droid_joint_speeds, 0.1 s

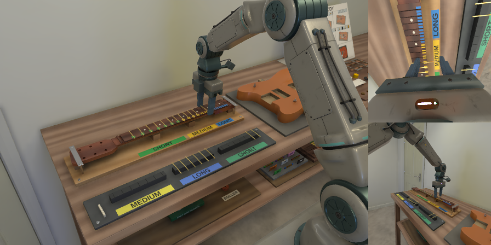R joints 9 41 2 86 -2 53 -97, 637 -79 81, 0 0 -100, -100 0 0, 50. Torso joints 547. Base. Camera -46 468 650, 67 -45 -59, -54 -84 3

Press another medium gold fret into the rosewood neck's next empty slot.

[-0.06, 0.25, -0.07, -0.39, 0.06, 0.13, -0.03, 0.63, -0.002, 0.000, 0.000, 0.00]
